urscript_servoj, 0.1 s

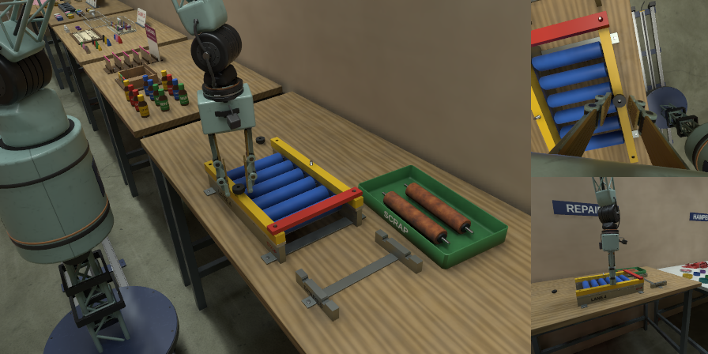R joints 48 36 129 0 15 62, 421 -430 112, 0 0 -100, -94 35 0, 42. Torso joints 244. Base. Camera 71 -1301 715, 37 76 -54, 86 -49 -10
servoj([0.8338, 0.6242, 2.2535, 0.0063, 0.2664, 1.0903])
rq_move(193)
set_torso([0.244])
set_base([0.000, 0.000, 0.0000])

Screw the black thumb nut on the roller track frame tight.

servoj([0.8327, 0.6239, 2.2538, 0.0016, 0.2665, 0.7555])
set_base([0.000, 0.000, -0.0001])
